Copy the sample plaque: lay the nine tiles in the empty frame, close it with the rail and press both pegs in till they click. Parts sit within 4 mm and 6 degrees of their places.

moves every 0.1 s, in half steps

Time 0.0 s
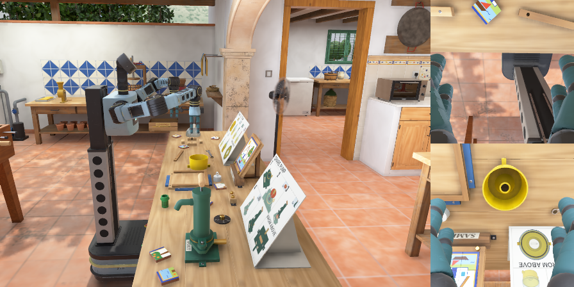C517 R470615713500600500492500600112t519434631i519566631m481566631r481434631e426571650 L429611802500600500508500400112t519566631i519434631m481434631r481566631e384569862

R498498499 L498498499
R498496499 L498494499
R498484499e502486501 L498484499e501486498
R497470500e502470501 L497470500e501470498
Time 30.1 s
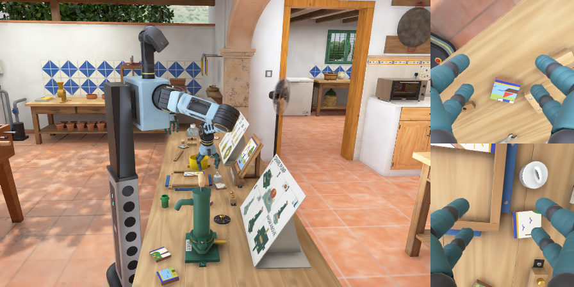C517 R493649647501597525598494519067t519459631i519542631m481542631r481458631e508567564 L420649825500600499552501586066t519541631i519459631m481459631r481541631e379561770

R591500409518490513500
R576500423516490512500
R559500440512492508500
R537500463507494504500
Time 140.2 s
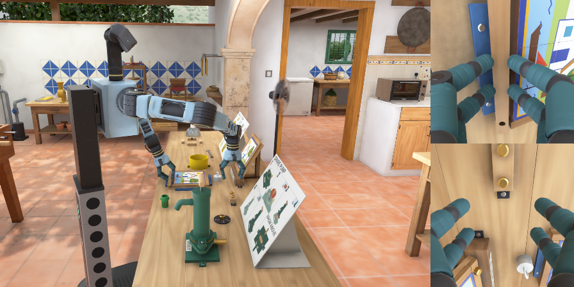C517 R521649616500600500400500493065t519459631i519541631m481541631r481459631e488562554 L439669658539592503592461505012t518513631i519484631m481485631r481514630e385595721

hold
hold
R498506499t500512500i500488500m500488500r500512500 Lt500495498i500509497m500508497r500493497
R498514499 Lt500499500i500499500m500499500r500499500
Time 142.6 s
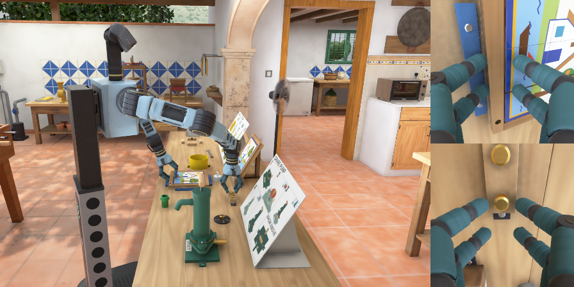C517 R521667615500600500400500493026t519479631i519521631m481521631r481479631e487571559 L442669658538592503592461505025t518518631i519477631m481478631r481519630e387594721

Lm500503499
hold
R497498500 Lm500504499
Li500503500
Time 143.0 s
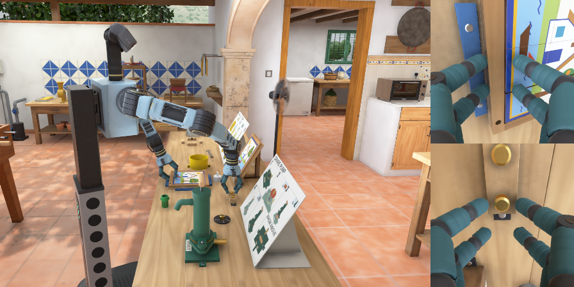C517 R521667615500600500400500493026t519479631i519521631m481521631r481479631e487572560 L442669658538592503592461505025t518518631i519477631m481478631r481519630e387595721

hold
Rt500506500i500495500m500495500r500505500 Lt500508500i500497500m500498500r500506500
L497500500t500520500i500482500m500483500r500518501
Rt500506500i500495500m500495500r500505500 L493496499t500523500i500473500m500474500r500522501
Rt500506500i500495500m500495500r500505500 L487488500i500471499m500471499
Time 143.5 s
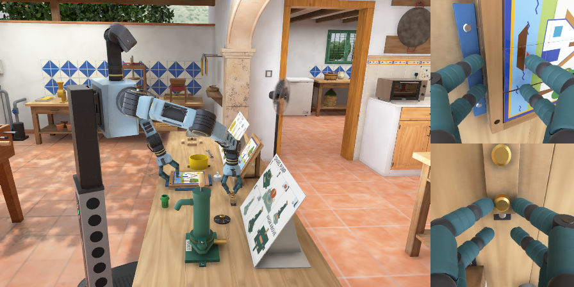C517 R521667615500600500400500493016t519484631i519517631m481517631r481483631e487571559 L442668658539592503592461505048t518535632i519470631m481471631r481532631e387594721

Rt500506500i500495500m500495500r500505500 L484476500i500473498m500473498r500510500
Rt500501500i500499500m500495500r500505500 L489458504
Rm500495500r500505500 L493434508i500502500m500501500
Rt500501499i500500499m500495500r500505500 L491418532499500507500i500509502m500509502e490450536
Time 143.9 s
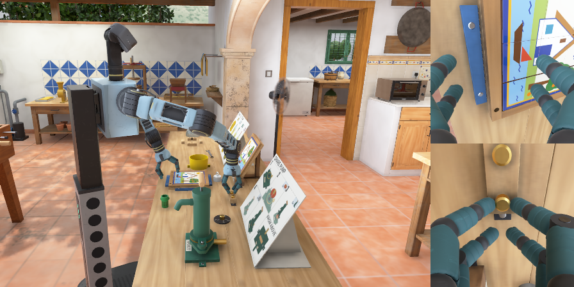C517 R521667615500600499400500492014t519485632i519516632m481512631r481488631e487571559 L440663658539592503592461505080t518542631i519446629m481446629r481542631e385592723

Rm500495500r500505500 L484416562498500514500i500511502m500510502r500501500e473432550
Rm500495500r500505500 L476436598499500520500e445422558
Rt500504499i500495499m500497499r500503499 L470464621499500523500m500503500e422424554
Rt500508497i500489496m500492496r500508496 L466484634499500526500
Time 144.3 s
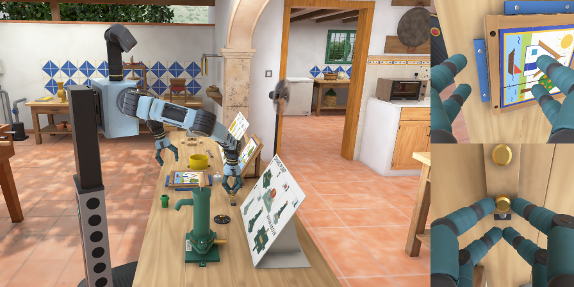C517 R521667615500600500400500492014t519485632i519516631m481507631r481493631e487572559 L436650673529596502595471506070t518542631i519456631m481456631r481542631e376580732

Rt500512495i500483493m500487492r500513492 L465492639499498526500
Rt500513495i500483493m500486492r500514492 L467496640499498526500
L467498640498500524500
R497492500 L466498634498500524500
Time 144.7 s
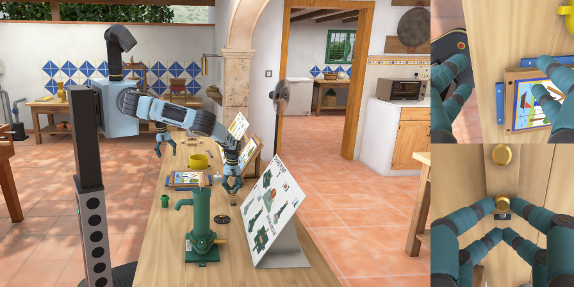C517 R521667615500600500400500492013t519486632i519515631m481506630r481494630e487572559 L430649698514599501599486506069t518542631i519457632m481457631r481542631e361570737

R497480500 L469498626499500523500
R496456502 L474498604500500518500
R490434505t500510496i500487495m500490495r500511495 L476498580501500514500
R473420519t500506498i500492497m500494497r500506497e506458490 L485498548
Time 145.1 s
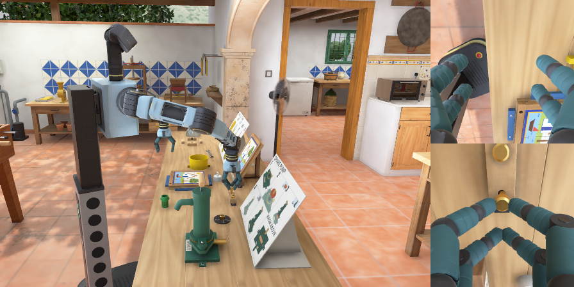C517 R520661616500600500400500492010t519487631i519514631m481506630r481494630e488568557 L424649718502600499600498506069t518542631i519457632m481457631r481542631e354566737

R451416539t500507497i500490496m500493496r500507496
R425438562t500508497i500488495m500491496r500509496
R405464580t500509496i500486494m500489495r500511495
R395484589t500510496i500484493m500488494r500512494
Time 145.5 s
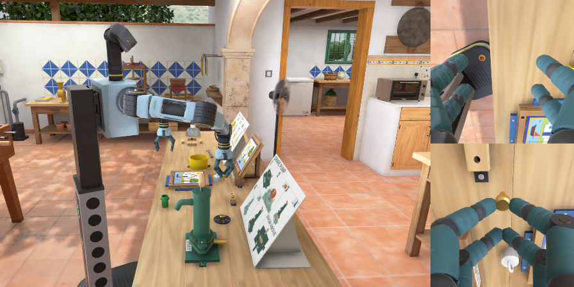C517 R509650625501600500400501493010t519487631i519514631m481506630r481494630e489562558 L423649721501600500600499506069t518542631i519457632m481457631r481542631e354565737

R392494592m500487493r500513493
R389498592t500510496i500483493
R389498592t500507497i500488495m500492496r500508496e498504582
R391498591t500508497i500487495m500490496r500510496
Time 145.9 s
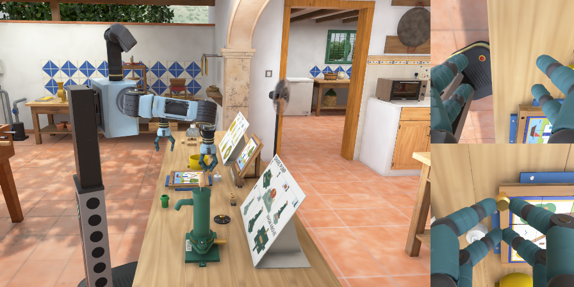C517 R489649642500600499400500493010t519487631i519514631m481506630r481494630e489564571 L423649721501600500600499506069t518542631i519457632m481457631r481542631e354565737

R391498591t500509496i500485493m500489494r500511494
R391498591t500508497i500487494m500490495r500510495
R391498591t500505499i500491497m500495498r500505498
R393498590i500493497m500496498r500504498
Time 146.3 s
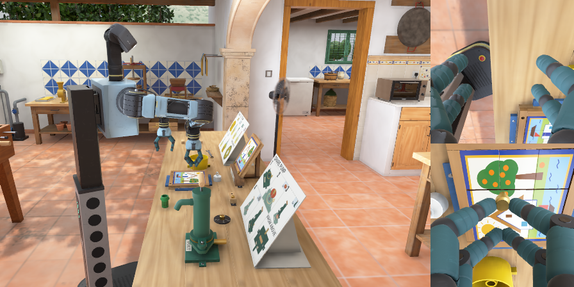C517 R469649658500600499400500493011t519487631i519514631m481506630r481494630e485566589 L423649721501600500600499506069t518542631i519457632m481457631r481542631e354565737

R392500589t500505498i500492497m500495498r500505498
R392500589t500507497i500490496m500493497r500507497
R393504588t500508497i500488496m500491496r500509496
R407518578t500508497i500486495m500490495r500510495
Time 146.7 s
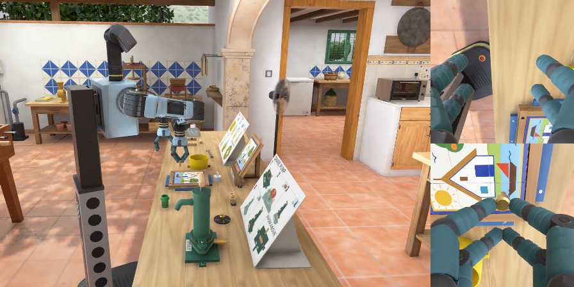C517 R450649674500600499400500493011t519487631i519514631m481506630r481494630e475570607 L423649721501600500600499506069t518542631i519457632m481457631r481542631e354565737

R423534563t500509496i500485493m500488494r500512494
R451544539t500510495i500483492m500487493r500513493
R476544519t500510496
R493530505503498500500i500484493
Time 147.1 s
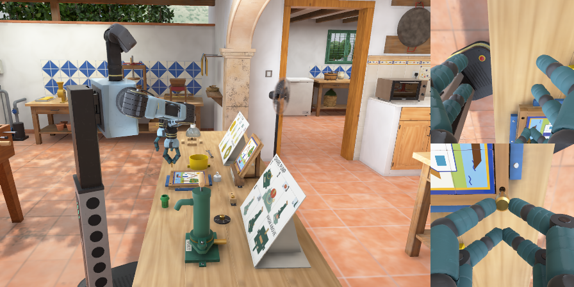C517 R439655683500600499400500493010t519487631i519513630m481506630r481494630e464575616 L423649721501600500600499506069t518542631i519457632m481457631r481542631e354566737

hold
Rt500509497i500486494m500489495r500511495
Rt500506499i500491497m500494498r500506498
Rt500505498i500493497m500496498r500504498
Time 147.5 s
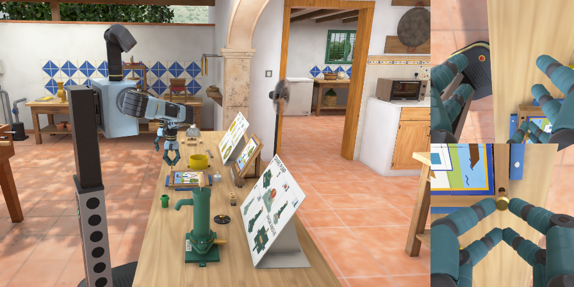C517 R439658683500600500400500492010t519487631i519513630m481506630r481494630e464576616 L423649721501600500600499506069t518542631i519457632m481457631r481542631e354566737

Rt500505498
hold
R500500494 L501498496
R501498493 L500498494
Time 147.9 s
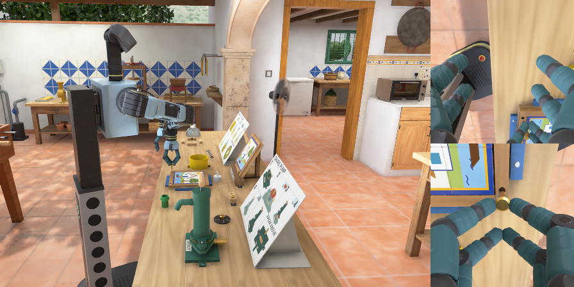C517 R439658683500600500400500492011t519487631i519514631m481506630r481494630e464576616 L423649721501600500600499506069t518542631i519457632m481457631r481542631e354566737

hold
R501498496
L500498497
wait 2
R498502499t500507498i500488496m500492497r500508497
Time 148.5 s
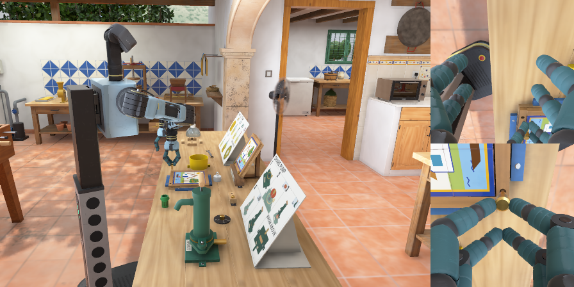C517 R439658683500600500400500492011t519487631i519514630m481506630r481494630e464576616 L424649721501600500600499506069t518542631i519457632m481457631r481542631e354566737

R499504502i500488495m500491496r500509496
R497508503500502500500t500507497i500487495
R497510503i500488495
R498512499
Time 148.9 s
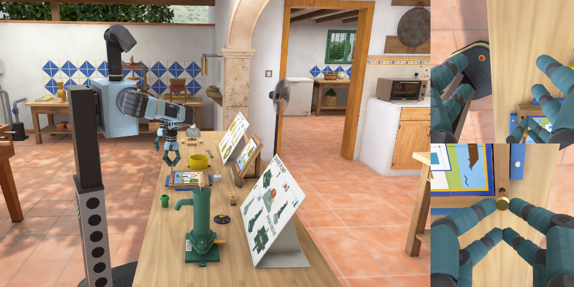C517 R439659684500600499400500492010t519487631i519514630m481506630r481494630e463577616 L424649721501600500600499506069t518542631i519457632m481457631r481542631e354566737

R500512497
R498510496
R497510497
R497512497
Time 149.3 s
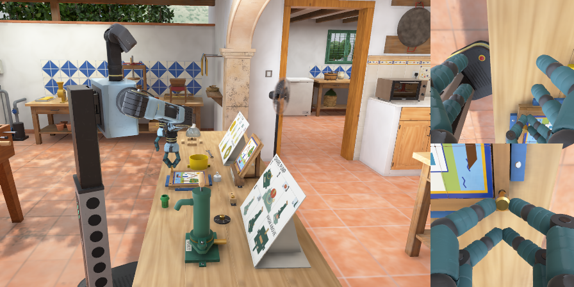C517 R439662684500600499400500493010t519487631i519514630m481506630r481494630e462578617 L424649721501600500600499506069t518542631i519457632m481457631r481542631e354566737

R500512497
R501510496503500500500
R500508494
R500508494
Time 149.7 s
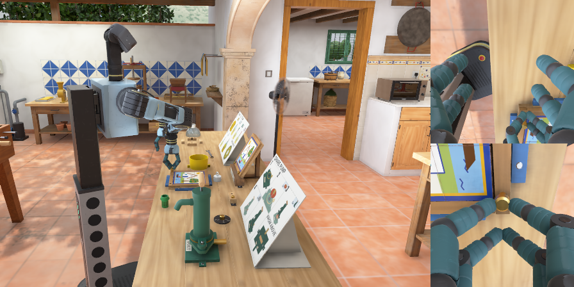C517 R439664684500600500400500493010t519487631i519514630m481506630r481494630e462579616 L424649721501600500600499506069t518542631i519457632m481457631r481542631e354566737

R498508496500500500500
R500510497t500508498i500487495m500490496r500510496
R498510496t500510497i500484494m500487494r500512494
R500512497t500512496i500482492m500485492r500515492
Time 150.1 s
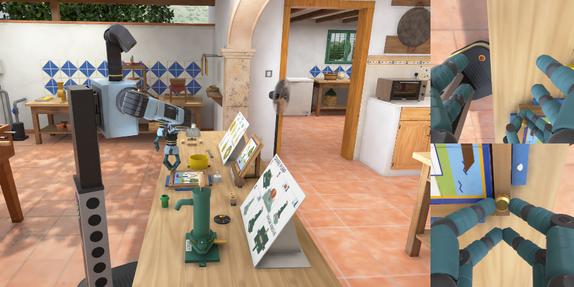C517 R439665683500600500400500493010t519487631i519513630m481506630r481494630e461580616 L424649721501600500600499506069t518542631i519457632m481457631r481542631e354566737

Rt500513494i500480490m500483490r500517490
Rt500515494i500478489m500481489r500519489
Rt500516493i500475487m500479487r500521487
hold
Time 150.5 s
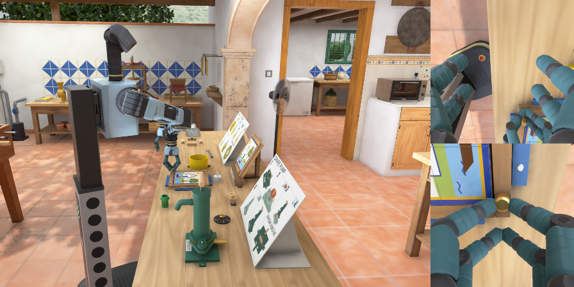C517 R439666683500600500400500493009t519488631i519513630m481505630r481495630e461580616 L424649721501600500600499506069t518542631i519457632m481457631r481542631e354566737

hold
R500498497
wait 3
Rt500511496i500482492m500485492r500515492
Rt500503499i500495498m500495498r500505498
Rt500499500i500501500m500502500r500498500
Rt500497500i500503500m500504500r500496500
Rt500495500i500505500m500507500r500493500
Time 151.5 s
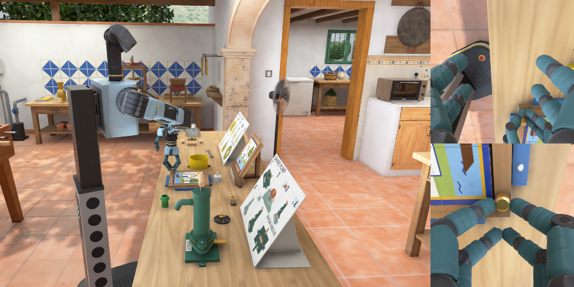C517 R439666683500600500400500493013t519486631i519515631m481507630r481492630e461580616 L424649721501600500600499506069t518542631i519457632m481457631r481542631e354566737

Rt500493500i500507500m500511501r500489501
Rt500496500
Rt500499500i500501501m500507501r500493501
Rr500497500
